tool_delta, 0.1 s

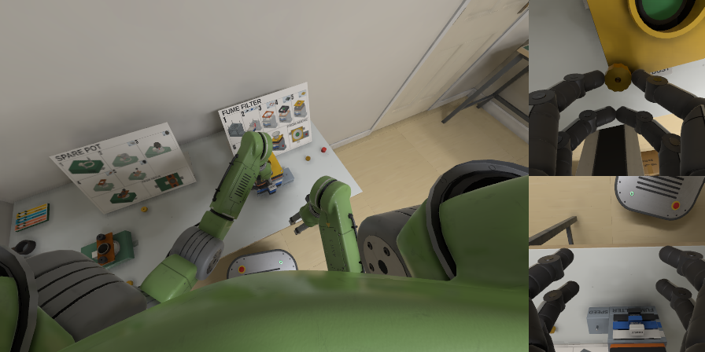R 153 685 167, 0 100 0, -91 0 -41, 79, tips 18 -48 147, 18 47 146, -18 48 147, -18 -48 147. L -24 704 320, 0 100 0, 99 0 12, 23, tips 21 20 146, 18 -19 147, -18 -8 142, -18 7 142. Base. Camera 864, 0 89 45, 100 0 0

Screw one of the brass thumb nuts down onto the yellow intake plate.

R499500500500500500501t500500500i500500500m500500500r500500500 L500500500500500500512t499508500i500492499m500488502r500513502 B500500500
